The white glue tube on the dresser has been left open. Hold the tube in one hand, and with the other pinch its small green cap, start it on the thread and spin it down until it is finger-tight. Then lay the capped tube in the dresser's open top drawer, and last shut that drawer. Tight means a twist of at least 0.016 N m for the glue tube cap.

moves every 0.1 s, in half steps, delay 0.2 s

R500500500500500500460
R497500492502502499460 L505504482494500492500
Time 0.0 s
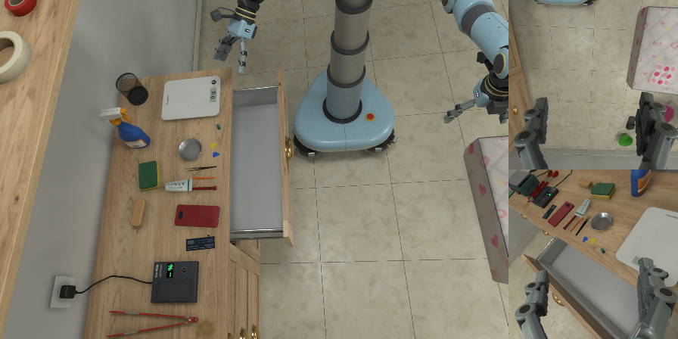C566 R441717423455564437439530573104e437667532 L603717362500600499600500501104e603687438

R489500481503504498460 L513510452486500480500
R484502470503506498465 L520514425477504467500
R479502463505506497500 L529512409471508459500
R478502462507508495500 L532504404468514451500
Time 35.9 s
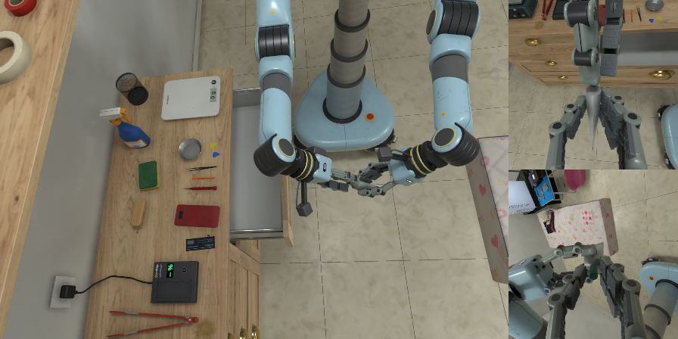C566 R521702319570572497429569513020e482673399 L528708317428569488497513599016e584674402

hold
R500498500
R500498500500500500488
hold
hold
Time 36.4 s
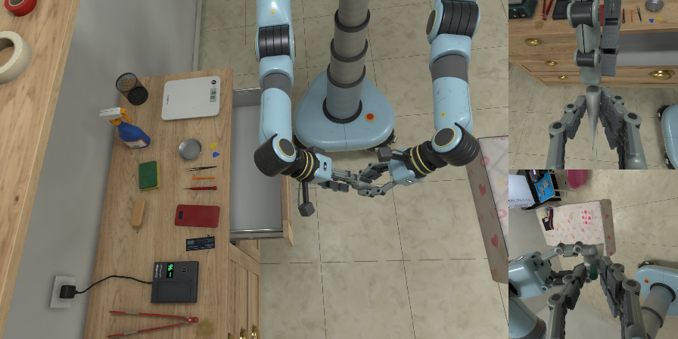C566 R521702319570572497429569513019e482672399 L528708317428569488497513599016e584674402

hold
hold
hold
R500498503504506499500
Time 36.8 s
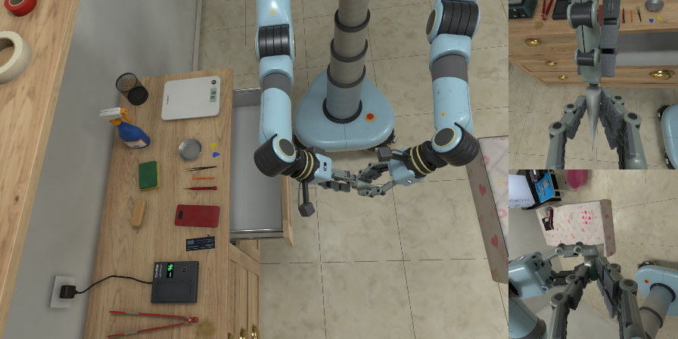C566 R521702318570572497429569513009e482672399 L528708317428569488497513599016e584674402

R500498503530532498500
R498500501561562496500
R500500500577580495500
R500500500581584494500
R500498503581584497500
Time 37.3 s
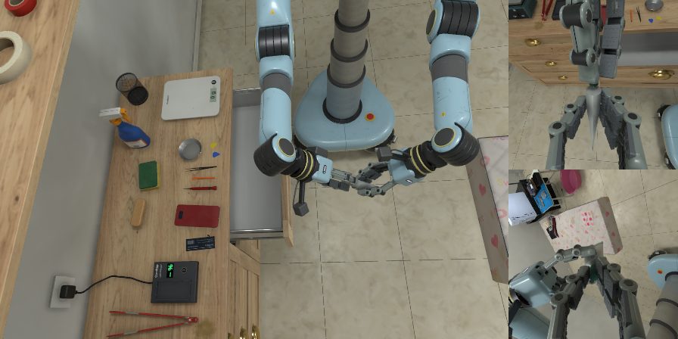C566 R521702318570571497443558558009e482672399 L528708317428569488497513599016e584674402

R500498503583582496500
R500500503583582496500
R500500503581582494500
R500500503581584497500
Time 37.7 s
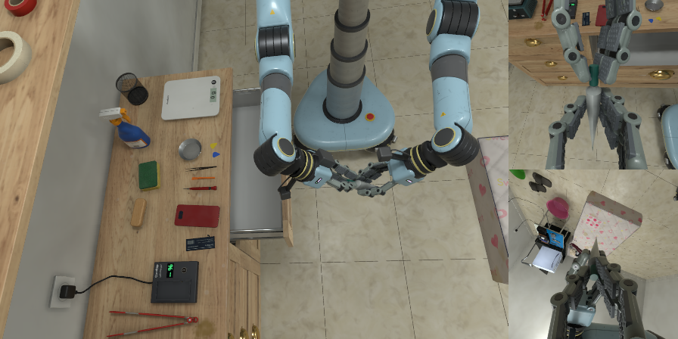C566 R521702318570571497486518597009e481672399 L528708317428569489497513599016e584674402

R500498503581584497500
R500498503583582496500
R501500502581582494500
R500500503581584494500
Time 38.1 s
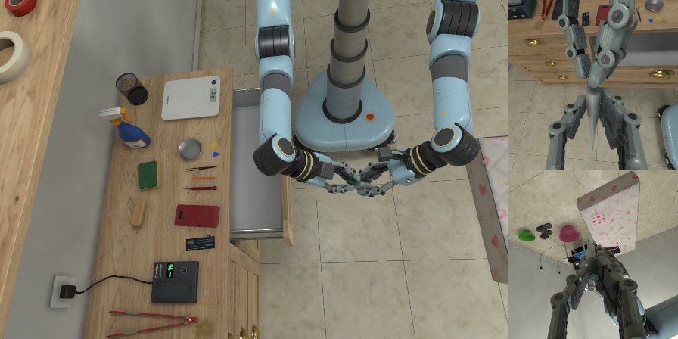C566 R521702318570572496547458578009e482673399 L528708317428569489497513599016e584674402

R500500503580584495500
R500498503580582495500
R500498503583582496500
R500498503583582496500
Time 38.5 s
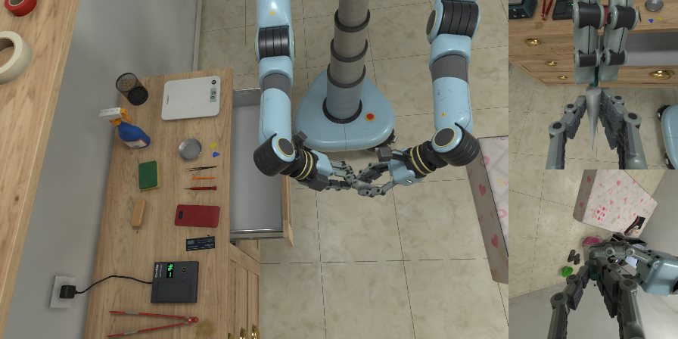C566 R521702318570572496572431508009e482674399 L528708317428569488497513599016e584674402

R500498503577580495500
R501498502559562497500
R501498502540542498500
R501498502530530498500
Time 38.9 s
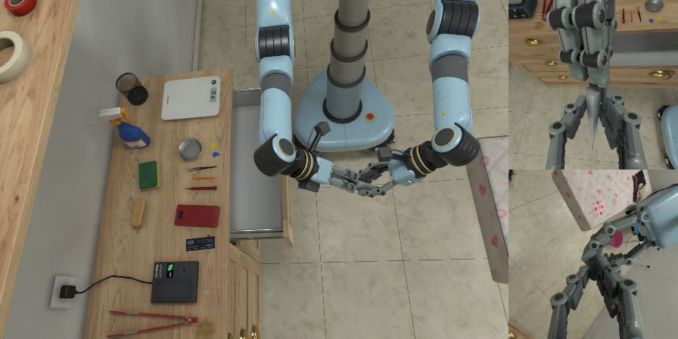C566 R521702319570572496557441443009e482674399 L528708317428569488497513599016e584674402

R500498503528528498500
R500498503526528499500
R500498503529530499500
R501498502547548497500
